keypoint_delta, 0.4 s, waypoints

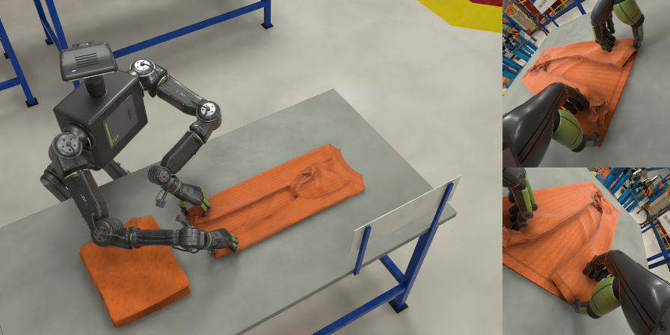R -128 1702 1051, 4 100 2, 82 -5 58, 49, tips 15 15 125, 21 79 125, 4 79 125, -13 80 122, -28 82 110. L -229 1702 1206, 3 100 0, -100 3 9, 50, tips 15 -15 124, 21 -79 125, 4 -79 125, -12 -80 122, -28 -81 109. Base. Camera 1721, -1 77 64, 100 1 0

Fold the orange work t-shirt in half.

R500503501504500502496500497t501502500i499498500m501499501r501496500l500497500 L499503500505500499496500500t500497500i500502500m500501500r500503500l500503500 B500500500
